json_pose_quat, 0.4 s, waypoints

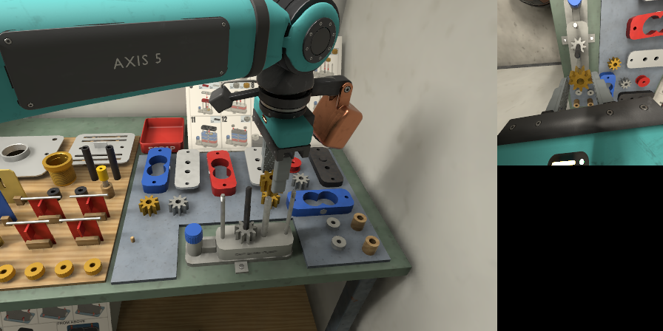R 652 -94 181, 0 0 -100, 47 88 0, 40. Camera 337 -333 512, 57 53 -63, 71 -70 5
{"arm": {"position": [0.652, -0.094, 0.181], "rotation": [0.000, 0.244, 0.970, 0.002], "gripper": 0.040}}

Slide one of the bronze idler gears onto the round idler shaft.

{"arm": {"position": [0.648, -0.094, 0.126], "rotation": [-0.001, 0.240, 0.971, 0.001], "gripper": 0.032}}
